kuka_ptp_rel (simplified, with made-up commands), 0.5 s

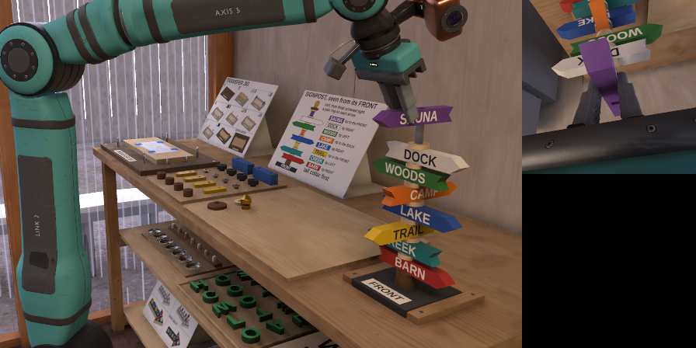R joints 51 -5 87 21 76 -44, 505 -431 1158, 50 -6 -86, 14 99 1, 21. Camera -241 -982 1288, 61 75 -26, 78 -62 1

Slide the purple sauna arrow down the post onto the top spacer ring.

PTP_REL {A1 -0.01, A2 -0.39, A3 3.27, A4 0.31, A5 -2.69, A6 -1.08}
GRIP(0.0)
